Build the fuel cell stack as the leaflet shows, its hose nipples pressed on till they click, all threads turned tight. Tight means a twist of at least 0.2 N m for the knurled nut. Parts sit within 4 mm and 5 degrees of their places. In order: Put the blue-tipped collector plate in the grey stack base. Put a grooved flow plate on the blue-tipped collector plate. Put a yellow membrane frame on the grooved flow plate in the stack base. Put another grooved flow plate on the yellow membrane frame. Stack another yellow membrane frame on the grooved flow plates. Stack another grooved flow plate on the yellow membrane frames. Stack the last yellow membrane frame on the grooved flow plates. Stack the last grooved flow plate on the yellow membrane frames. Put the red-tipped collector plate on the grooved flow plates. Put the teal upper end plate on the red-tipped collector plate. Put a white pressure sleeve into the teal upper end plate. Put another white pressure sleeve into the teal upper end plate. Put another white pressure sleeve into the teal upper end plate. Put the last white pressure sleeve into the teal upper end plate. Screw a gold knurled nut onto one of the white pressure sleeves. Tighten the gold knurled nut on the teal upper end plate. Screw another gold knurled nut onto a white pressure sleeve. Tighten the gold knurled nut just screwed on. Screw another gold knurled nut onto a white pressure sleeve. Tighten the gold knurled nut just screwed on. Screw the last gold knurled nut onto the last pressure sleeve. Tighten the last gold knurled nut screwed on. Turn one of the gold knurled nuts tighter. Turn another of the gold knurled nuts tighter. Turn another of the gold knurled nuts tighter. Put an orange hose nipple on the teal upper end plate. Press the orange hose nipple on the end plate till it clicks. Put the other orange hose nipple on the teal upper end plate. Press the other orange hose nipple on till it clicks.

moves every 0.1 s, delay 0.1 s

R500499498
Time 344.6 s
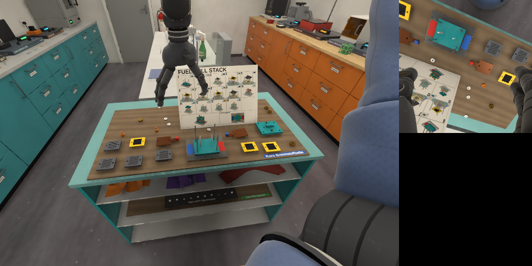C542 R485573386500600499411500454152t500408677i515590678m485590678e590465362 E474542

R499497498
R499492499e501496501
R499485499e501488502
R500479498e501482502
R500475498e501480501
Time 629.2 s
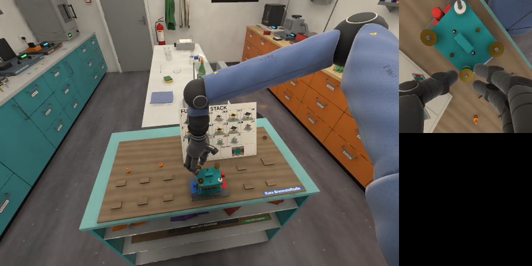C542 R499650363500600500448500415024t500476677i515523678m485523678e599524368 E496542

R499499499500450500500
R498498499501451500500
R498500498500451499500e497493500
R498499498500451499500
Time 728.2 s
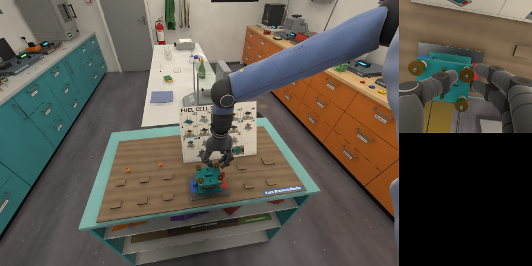C542 R520650366500600500594500534024t500476677i515523678m485523678e613510359 E496542

R500498499500451500500e497493498
R500500499500453499500
R500502499500456499500
R499503499500465500500e498498500
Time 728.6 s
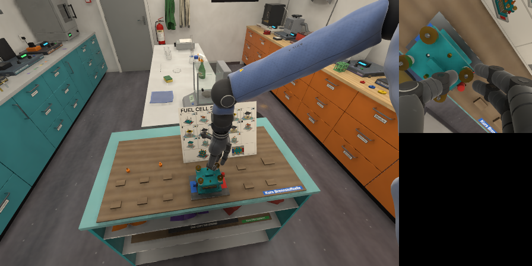C542 R520650366500600500550500587024t500476677i515523678m485523678e611506359 E496542

R499505499500477500500
R499504498500488500500
hold
hold
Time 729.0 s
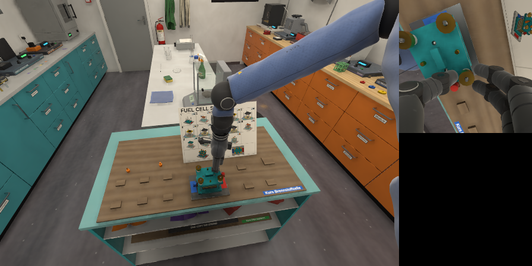C542 R520652366500600499522501598024t500476677i515523678m485523678e610505359 E496542

hold
R499499499500501500500t500505500i500494500m500494500
R499499499500503500500
R499499499501506500500t500505500i500494500m500494500
R499498499501511500500t500500499i500494500m500494500
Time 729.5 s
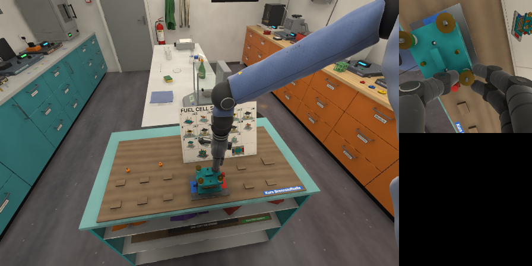C542 R520652366500600499524501597018t500479677i515519679m485519679e610506359 E496542

R499499499500522500500t500507497i500495498m500495498
R499499499500534500500t500514494i500490495m500491495e506507500
R499499499500543500500t500520492i500487494m500487494
R499498499500548500500
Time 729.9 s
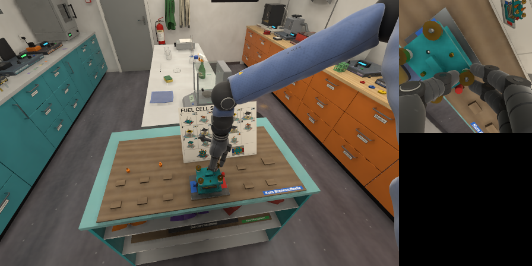C542 R520652366499600500552501585013t500480676i515516678m485516678e611507359 E496542

R499498500500550500500e507510501
R499498500500551500500
R499498500500551500500e507508500
R499498500501550501500
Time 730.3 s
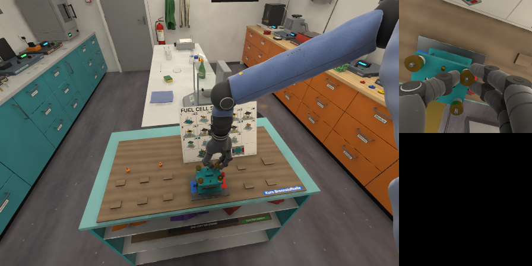C542 R520652366500600500595500530012t500481676i515516678m485515677e613511360 E496542

R500498500501550500500
R500498500500550500500e507509500
R500498500500551500500
R500498500500551500500
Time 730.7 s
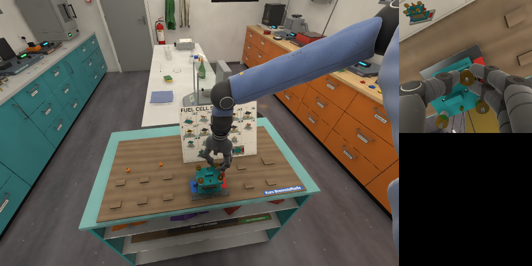C542 R520652366500600500591500458012t500481676i515516678m485515677e615515360 E496542

R500498500500550500500e506509500
R500498500500550500500
R501498500501551500500e505508500
R501498500501551500500
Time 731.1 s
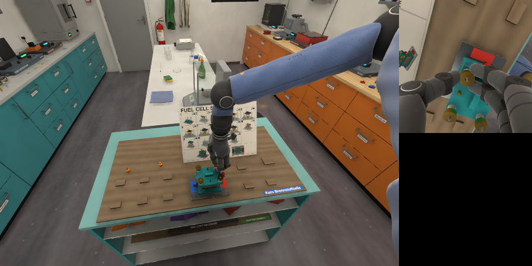C542 R520652367500600500539500408012t500481676i515516678m485515678e616519361 E496542

R501498499500550501500e507508498
R501498499500550501500
R500498499500550500500
R500498499500550500500e504509500
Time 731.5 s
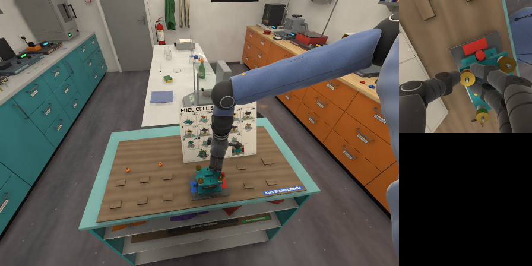C542 R520652367500600500467500406012t500482676i515516678m485516678e618522360 E496542

R500498498500549500500
R500498498500548500500
R500498498500548500500e504508499
R500498498501548500500
